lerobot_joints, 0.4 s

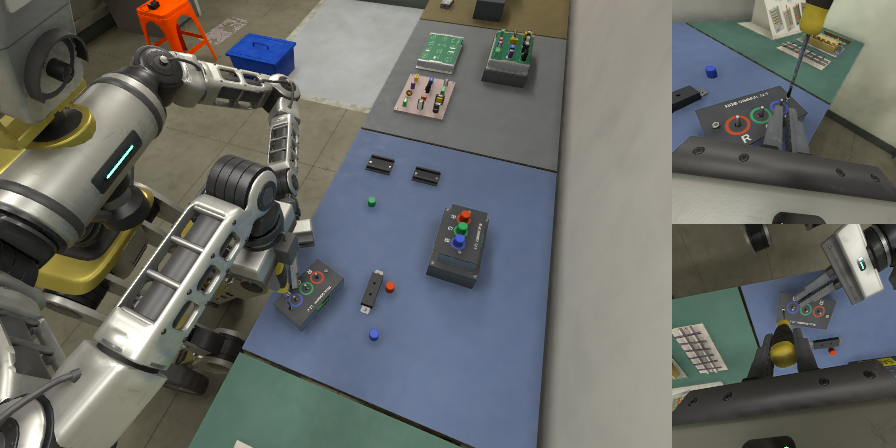R joints 101 32 -84 108 -77 98 -97, 387 -90 877, 0 1 -100, 10 100 1, 24. L joints 46 44 -79 122 -143 19 17, 375 -43 745, 33 -89 -33, -94 -35 0, 6. Torso joints 234. Base. Camera 561 -324 1382, -17 56 -81, 97 23 -4
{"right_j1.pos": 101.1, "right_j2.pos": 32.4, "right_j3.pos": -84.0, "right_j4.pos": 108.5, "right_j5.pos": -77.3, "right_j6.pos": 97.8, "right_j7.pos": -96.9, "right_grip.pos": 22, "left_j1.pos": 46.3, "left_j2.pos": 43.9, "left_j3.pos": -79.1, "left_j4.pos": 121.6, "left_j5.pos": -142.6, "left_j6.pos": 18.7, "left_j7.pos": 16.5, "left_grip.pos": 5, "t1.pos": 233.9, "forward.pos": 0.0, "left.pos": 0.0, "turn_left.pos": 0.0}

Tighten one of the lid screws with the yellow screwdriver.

{"right_j1.pos": 103.3, "right_j2.pos": 32.5, "right_j3.pos": -87.2, "right_j4.pos": 108.5, "right_j5.pos": -76.5, "right_j6.pos": 95.5, "right_j7.pos": -43.6, "right_grip.pos": 0, "left_j1.pos": 46.6, "left_j2.pos": 43.8, "left_j3.pos": -79.4, "left_j4.pos": 121.4, "left_j5.pos": -142.3, "left_j6.pos": 19.2, "left_j7.pos": 16.5, "left_grip.pos": 7, "t1.pos": 233.2, "forward.pos": 0.0, "left.pos": 0.0, "turn_left.pos": 0.0}
